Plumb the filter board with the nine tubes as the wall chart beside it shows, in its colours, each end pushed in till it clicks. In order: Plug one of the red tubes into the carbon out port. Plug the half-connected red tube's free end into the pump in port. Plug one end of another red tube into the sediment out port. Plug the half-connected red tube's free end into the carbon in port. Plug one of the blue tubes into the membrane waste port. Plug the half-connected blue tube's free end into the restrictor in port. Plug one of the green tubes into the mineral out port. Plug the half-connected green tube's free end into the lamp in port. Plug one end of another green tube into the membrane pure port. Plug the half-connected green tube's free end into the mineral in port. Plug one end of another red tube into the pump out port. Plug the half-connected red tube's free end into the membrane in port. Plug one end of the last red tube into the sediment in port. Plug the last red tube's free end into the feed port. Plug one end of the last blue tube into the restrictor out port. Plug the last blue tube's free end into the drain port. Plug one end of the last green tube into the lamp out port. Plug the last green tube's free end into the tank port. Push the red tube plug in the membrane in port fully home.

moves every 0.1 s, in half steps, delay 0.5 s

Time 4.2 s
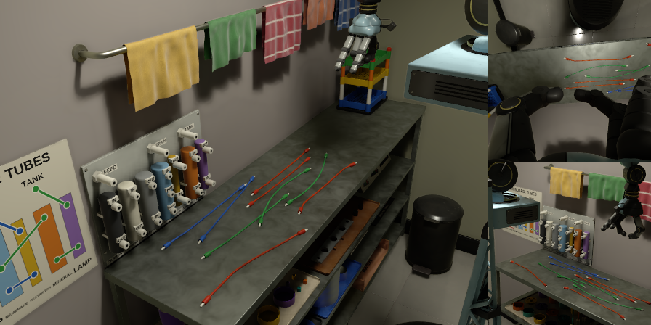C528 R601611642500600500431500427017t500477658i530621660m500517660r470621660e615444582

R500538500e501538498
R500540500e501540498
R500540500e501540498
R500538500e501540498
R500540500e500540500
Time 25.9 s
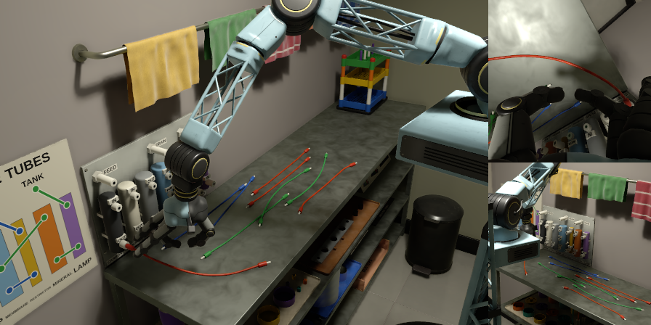C528 R456691495489599511401489494017t500479658i530624657m500519660r470624657e529538532

R605520511493574502500
R604520510493568502500
R592520508494556501500
R568524507497540500500
R541522506500524500500
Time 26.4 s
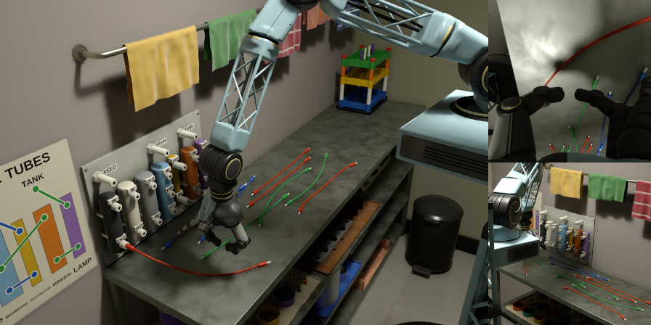C528 R483696498497600508424492565017t500479658i530624657m500519660r470624657e532526523

R519512502
hold
hold
R487522497498500499500
R476544494498502499500
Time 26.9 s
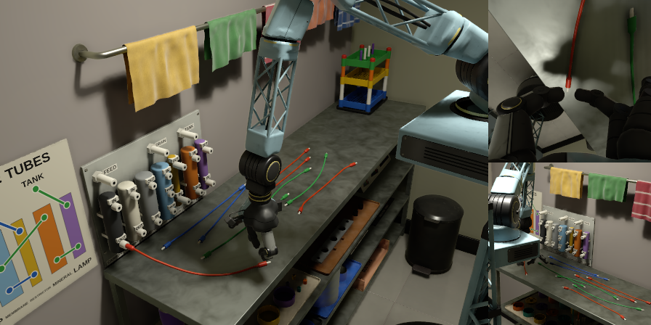C528 R504702500498600505462494592017t500479658i530624657m500519660r470624657e534521508

R477550497500502497500
R484544498
R490538500500502500500
R494532498t500502500m500498500e488532503
R496518499500500500500t500505500m500495500e494518505
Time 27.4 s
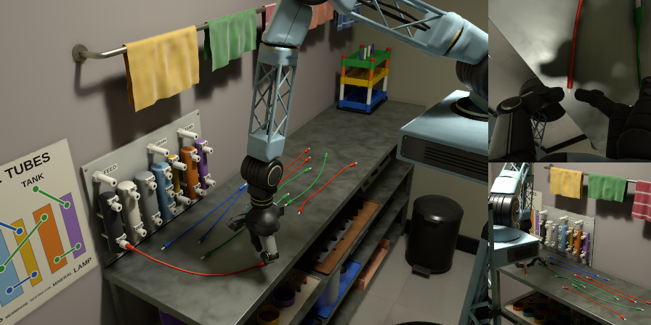C528 R501709499499600505463495593017t500479658i530624657m500519660r470624657e532527509

Rm500495500
Rm500495500
Rt500503501m500495500
Rm500495500
Rt500503501m500495500
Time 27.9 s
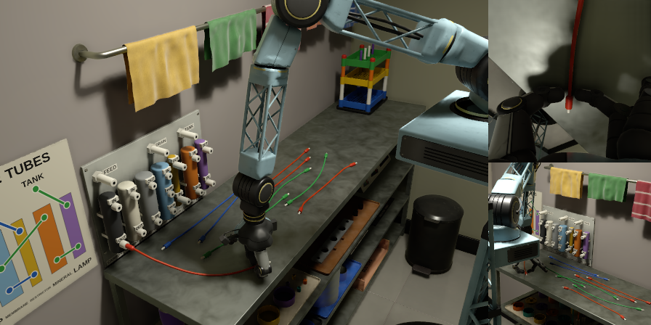C528 R499716499500600505464496593013t500481657i530624657m500517660r470624657e528536511

Rt500503501m500495500
Rt500504501m500494500
Rt500499500
Rt500502499i500499501m500495497r500499501
Rt500505497i500493506m500490494r500493506
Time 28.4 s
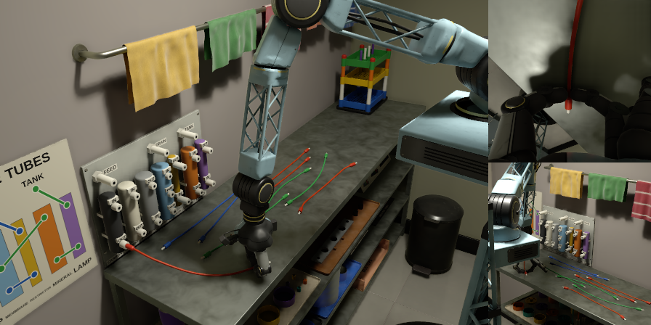C528 R499716499500600505464496593003t500485657i530624657m500511660r470624657e528536510

Rt500508496m500487492
Ri500492506r500492506
Ri500492506r500492506
R500500500i500492506r500492506
R500496500i500492505r500492505
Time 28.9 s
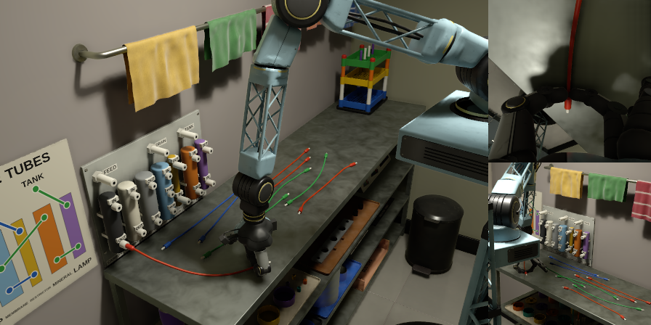C528 R499716499500600505464495593000t500486657i530621660m500509660r470621660e528536510

R499476502500498500500i500492505r500492505
R493454502500492500500i500492505r500492505
R473440509500472500500t500505498i500492505m500491495r500492505
R451440518500452500500t500503499i500492505m500494497r500492505
R436454521503438500500i500492504m500493496r500493504
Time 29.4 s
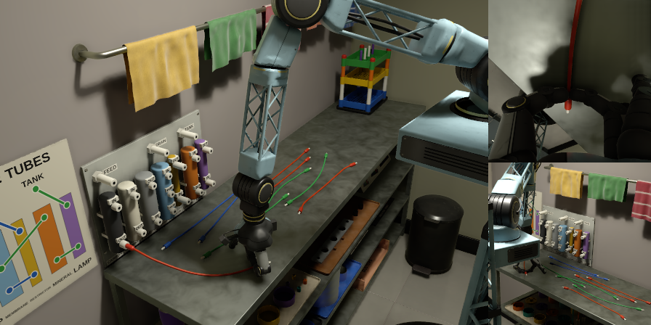C528 R499716499500600505464495593000t500486657i530612667m500509660r470612667e528535510

R432472523503430500500t500505498m500492495e503512581
R434482520502428501500m500490494e500522581
R436484521500426503500t500506497i500497501m500489494e502524572
R441484517500426503500t500507497m500488493e504524564
R445484516502428504500t500507496e506524561
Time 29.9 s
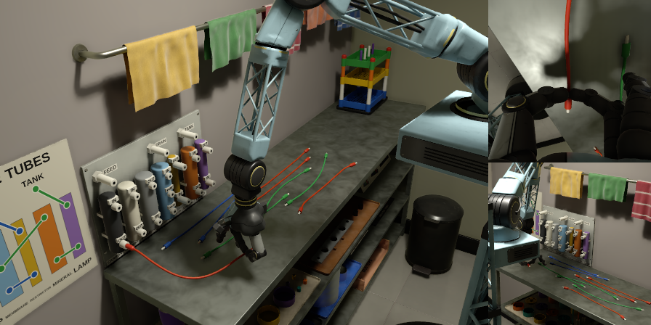C528 R487702503497600506430494571000t500486658i530598675m500509661r470599675e532528522

R448486515502428504500m500488492
R451486518500428503500r500499500
R448484518500430503500
R447486517499434504500r500499500e508542565
R444484517499436504500r500498500e510552569
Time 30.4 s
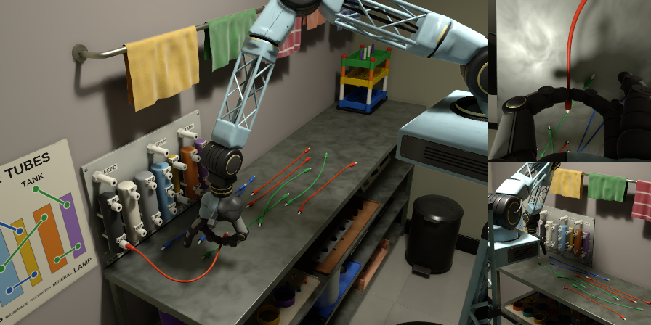C528 R472698507493600504402492517000t500486658i530595676m500509661r470597676e533534542

R444484520499438504500e509552557
R441488520499440504500e504554544
R434500523499442504500
R435514525500450503500
R452528523499470502500
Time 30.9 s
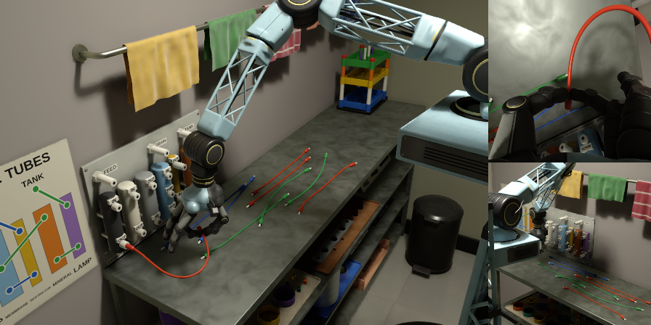C528 R456693512489599498415490448000t500487657i530595676m500509661r470595676e535545559

R471530515499488502500
R487518507
Rm500488493
Rt500505498i500499500m500491495r500500501
Rt500503499i500500501m500494497
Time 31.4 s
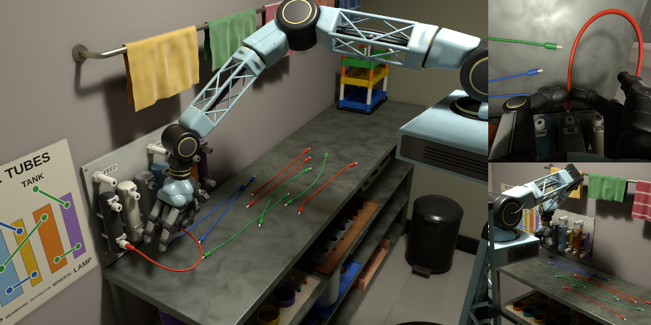C528 R441696518490599492443488418000t500487657i530595676m500509661r470594676e534562566

R502498501i500502499r500501500
R499494502m500493496r500502499
R496492505502500501500i500502499
R495490506r500502499
R496490505
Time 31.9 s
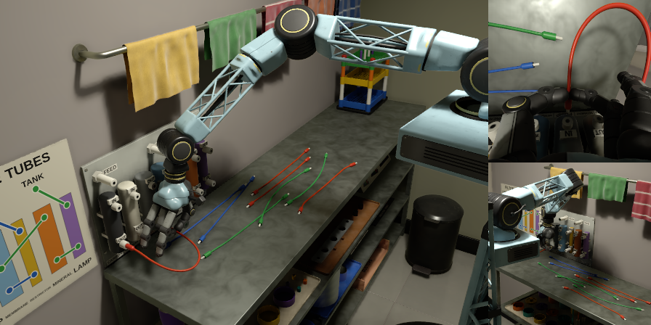C528 R440697519490599492444488418000t500486658i530594676m500509661r470595676e534565566

R495490504
R495492504
hold
R499500502
R496502505
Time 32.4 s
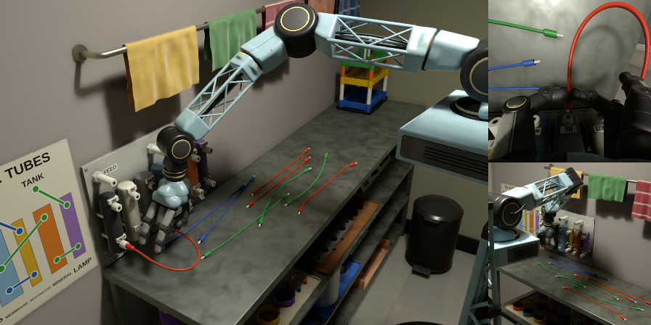C528 R439695520489599493444488418000t500486658i530597675m500509661r470597675e534563566

R494504505500500503500
R491504505
R494504505502500501500
R495500504503500502500
R496498505502500504500t500504498
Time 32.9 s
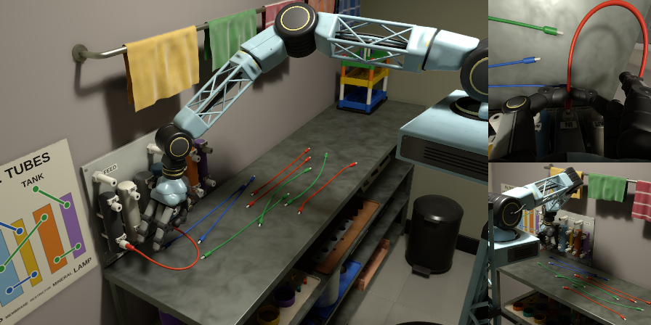C528 R438695520489599493444488418000t500486658i530597675m500509661r470597675e534564566

Ri500499500m500492495
R498498503t500505497m500491494r500499500
R500500500t500506496i500498501m500489493
R500500500498500499500t500506497r500498501
hold
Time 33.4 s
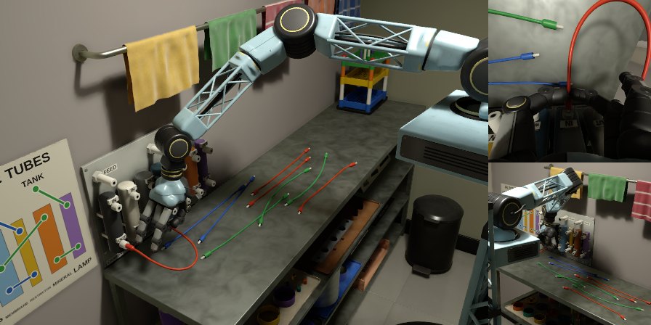C528 R436696521486599494445488418000t500486658i530597675m500509661r470597675e533563565

hold
hold
hold
R495496504503500502500t500504498i500499500m500493496r500499500
R489494504505502506500m500492495
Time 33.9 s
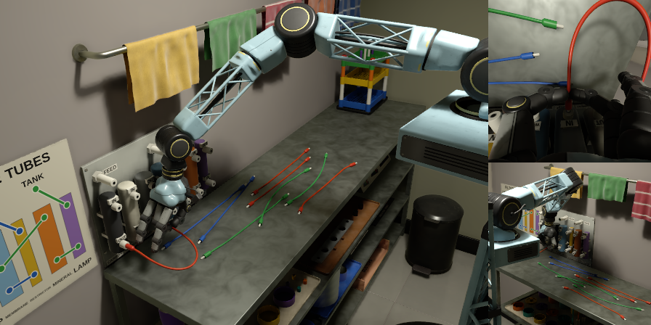C528 R436696521487599494444487418000t500486658i530595676m500509661r470595676e534564566

R487494507507502511500t500505497m500490494
R488496509509502512500t500506497m500489494r500501500
R486494512507502511500t500507497m500488493
R481494515t500508496m500487492
hold
R487496513
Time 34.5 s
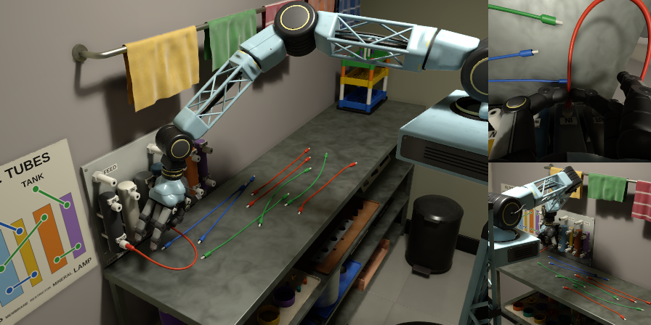C528 R435695522482598498444488418000t500486658i530594676m500509661r470594676e533561564

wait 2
R496496505
R504496498
R507496498502500501500
hold
R503498500
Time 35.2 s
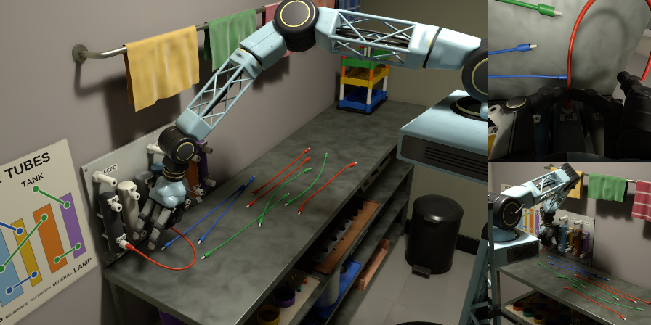C528 R434695523479598500444488418000t500486658i530594676m500509661r470595676e533559562

hold
R501498498i500501500
Rt500504497i500509496m500492494r500508496
R500498500t500497499i500517491m500502497r500517491
Rt500493500i500522487m500509499r500521488
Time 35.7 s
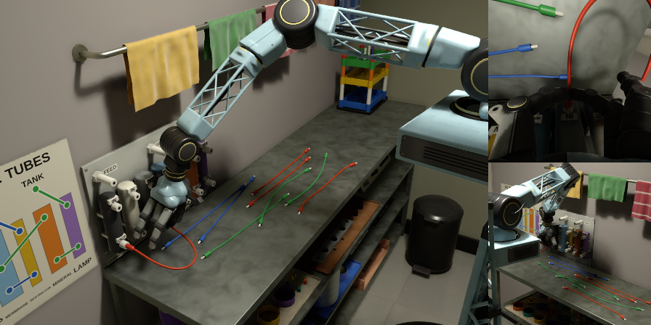C528 R434695523478597501444488418000t500487658i530594676m500509661r470595676e533557561

Rt500492500i500519487m500509499r500518488
Ri500515489m500508500r500512491
R503494500t500497500m500503500r500508493
R519478495500496500500r500506495
R542460495498492499500
R574460509500480497500i500501499r500504496e538448549
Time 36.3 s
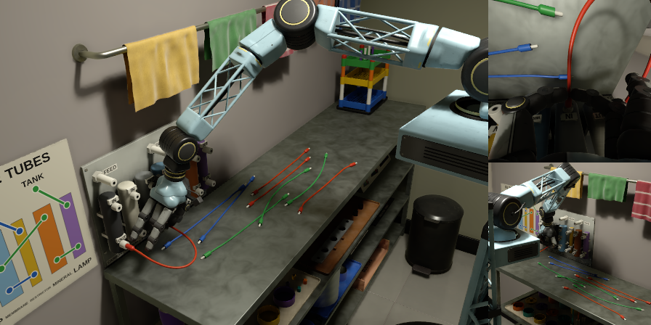C528 R434695523478598501444488418008t500483658i530613666m500514660r470613667e533557561

R598476528500466497500
R608496546499454494500
R612510554499448492500r500504496
R614516555499444492500r500503497e566502594
R614518558502438491500e569512594
